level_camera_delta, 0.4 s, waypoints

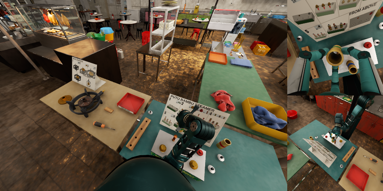R 240 559 284, 16 96 24, 24 20 -95, 37, tips 0 -27 151, 24 14 152, -23 13 152. Base. Camera 821, 0 72 69, 100 0 0

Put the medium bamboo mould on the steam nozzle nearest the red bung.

R550537358502527501485t500513495i483490492m518490491 B500500500
